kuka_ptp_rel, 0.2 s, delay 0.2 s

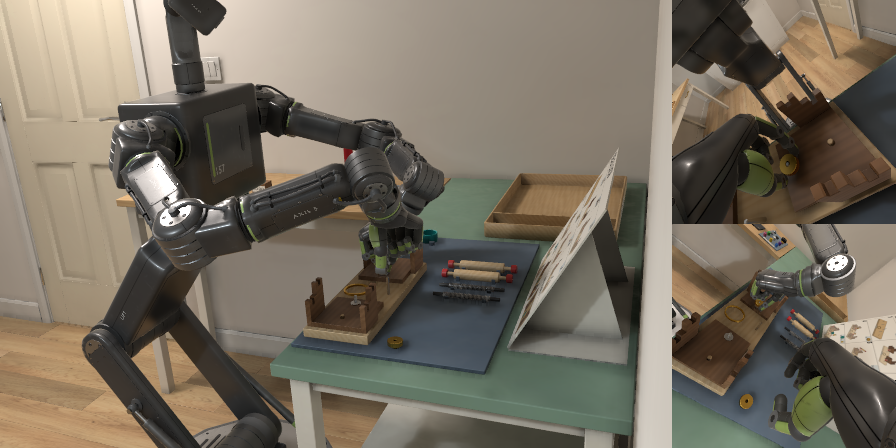R joints 68 40 -53 74 100 -89 -61, 531 -202 158, -1 0 -100, -1 100 0, 13, tips 17 27 107, 17 66 108, 6 43 74, -10 40 66, -22 39 59. L joints 73 11 -83 68 105 -107 -120, 419 40 57, 0 0 -100, 100 1 0, 4, tips 0 -33 124, 31 -61 126, 7 -44 70, -10 -42 62, -21 -41 56. Torso joints 406. Base. Camera 927 -1214 608, -41 85 -31, 91 41 -9

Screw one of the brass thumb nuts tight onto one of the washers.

L: GRIP(18.5)
L: SET_thumb({thumb_x 10.9, thumb_y 3.5, thumb_z 0.0})
L: SET_index({index_x -10.2, index_y -2.8, index_z 0.0})
